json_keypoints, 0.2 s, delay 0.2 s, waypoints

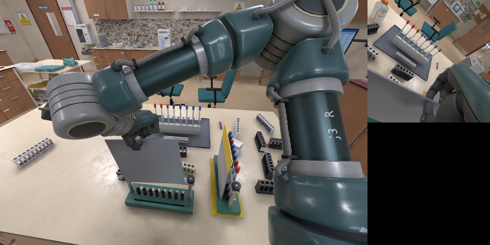R 446 -90 373, 2 -15 -99, 76 -65 11, 0, tips 17 37 106, 19 51 109, 6 45 63, -10 43 56, -22 42 51. Base. Head -29 35. Camera 128 -43 657, 71 -39 -58, -48 -88 0
{"arm": {"points": [443.7, -72.4, 491.5, 438.9, -83.4, 371.7, 454.0, -96.3, 374.0], "thumb": [17.2, 36.7, 106.4], "index": [19.1, 51.1, 108.6], "middle": [6.1, 45.4, 62.6], "ring": [-10.2, 43.5, 55.6], "little": [-22.0, 42.2, 50.6]}, "base": [0.0, 0.0, 0.000], "head": [-0.499, 0.619]}

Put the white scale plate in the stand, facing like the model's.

{"arm": {"points": [444.4, -71.7, 392.3, 438.2, -82.0, 272.5, 453.3, -94.9, 274.5], "thumb": [19.8, 54.7, 94.8], "index": [22.9, 34.4, 95.6], "middle": [6.1, 45.5, 62.7], "ring": [-10.3, 43.7, 55.4], "little": [-21.1, 41.4, 51.2]}, "base": [-0.2, 0.1, 0.000], "head": [-0.497, 0.617]}
